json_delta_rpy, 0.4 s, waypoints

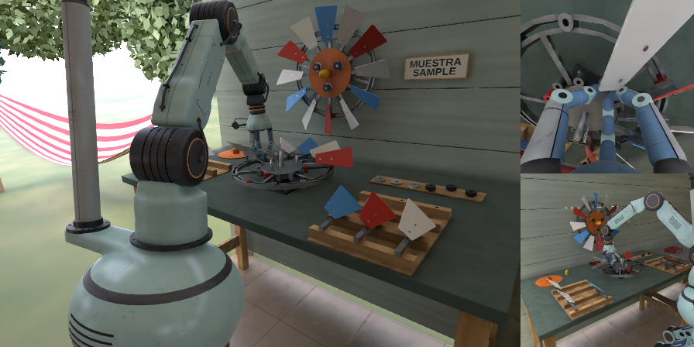R 510 102 97, -3 -7 -100, 98 -22 -1, 4, tips 0 -17 145, 5 5 145, -5 5 145. Base. Camera -488 -470 390, 82 48 -31, 49 -87 -6

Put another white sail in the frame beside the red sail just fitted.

{"arm": {"position": {"x": -0.2, "y": -0.8, "z": -18.8}, "rotation": {"roll": -0.2, "pitch": 0.0, "yaw": -0.2}, "grip": 0.24, "thumb": {"thumb_x": 0.0, "thumb_y": 30.4, "thumb_z": -19.8}, "index": {"index_x": -32.6, "index_y": -20.0, "index_z": -33.0}, "middle": {"middle_x": 32.2, "middle_y": -21.0, "middle_z": -33.2}}}
